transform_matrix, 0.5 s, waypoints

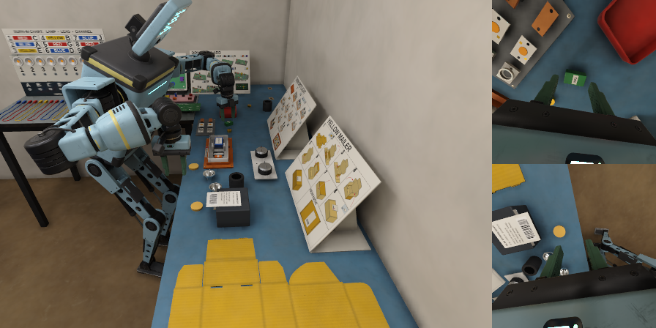R 397 -393 167, 0 0 -100, -97 -26 0, 44. L 385 317 48, 1 1 -100, 66 75 1, 58. Base. Camera 773 -1098 700, -16 82 -55, 98 20 1
right matrix: 0.258 -0.966 -0.003 0.397 -0.966 -0.258 -0.001 -0.393 0.000 0.003 -1.000 0.167; gripper: 0.044
left matrix: -0.747 0.665 0.010 0.385 0.665 0.747 0.010 0.317 -0.001 0.014 -1.000 0.048; gripper: 0.058
base: 0.000 0.000 0.000

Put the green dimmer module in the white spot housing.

right matrix: 0.258 -0.966 -0.004 0.398 -0.966 -0.258 -0.006 -0.394 0.004 0.005 -1.000 0.167
left matrix: -0.747 0.665 0.011 0.387 0.665 0.747 0.002 0.319 -0.007 0.009 -1.000 0.020
